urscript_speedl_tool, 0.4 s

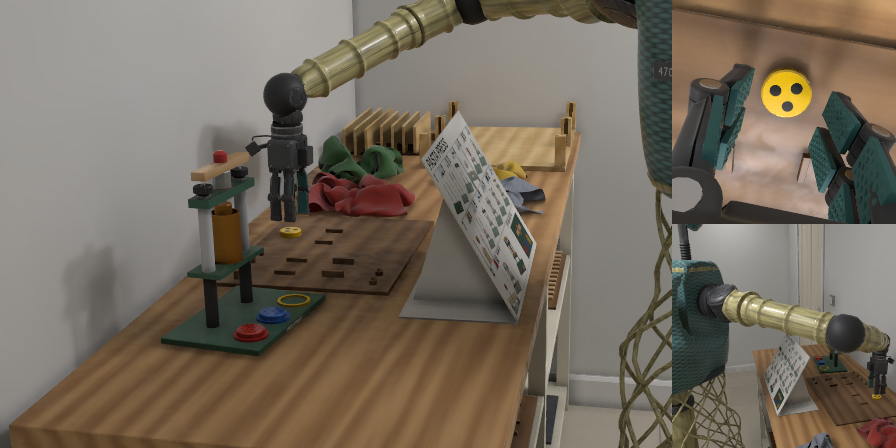R -113 579 2150, -1 100 0, 38 0 93, 54. Base. Camera 643, -1 27 96, 100 4 0

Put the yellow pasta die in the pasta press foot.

speedl(in_tool([0.001, 0.001, 0.027, -0.01, -0.01, 0.00]), a=5)
rq_move(131)
set_base([0.000, 0.000, 0.000])
